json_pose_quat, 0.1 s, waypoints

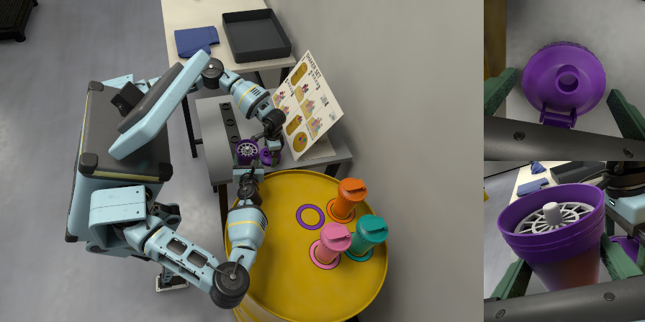R 468 -2 136, 17 96 -22, 98 -18 0, 74. L 591 74 27, 1 -1 -100, 3 100 -1, 110. Base. Camera 289 -697 1078, 13 58 -80, 98 -21 1
{"right": {"position": [0.468, -0.002, 0.136], "rotation": [0.402, -0.600, -0.499, -0.480], "gripper": 0.074}, "left": {"position": [0.591, 0.074, 0.027], "rotation": [0.004, 0.014, 1.000, -0.003], "gripper": 0.110}, "base": [0.000, 0.000, 0.000]}

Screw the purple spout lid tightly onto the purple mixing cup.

{"right": {"rotation": [0.401, -0.597, -0.501, -0.482], "gripper": 0.064}, "left": {"position": [0.592, 0.074, 0.016], "rotation": [0.004, 0.015, 1.000, -0.003], "gripper": 0.063}}
